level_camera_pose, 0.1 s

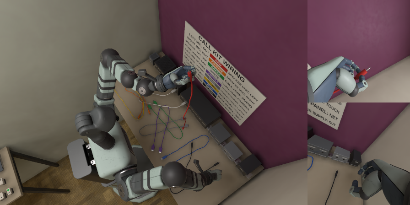R 217 1204 120, -1 98 22, 100 -1 7, 11, tips 14 23 90, 15 56 91, 6 37 62, -8 34 55. L 74 562 342, 57 -57 -59, -72 0 -69, 2, tips 16 -28 90, 16 -47 92, 5 -38 52, -9 -36 47. Base. Camera 1411, -8 91 42, 100 9 0
R554801280499598522600499507011t500500500i500500500m500500500r500500500 L518640335557443441428500431002t500500500i500500500m500500500r500500500 B500500500

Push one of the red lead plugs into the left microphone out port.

L518640335557443441428500431000t501494498i501506496m500501501
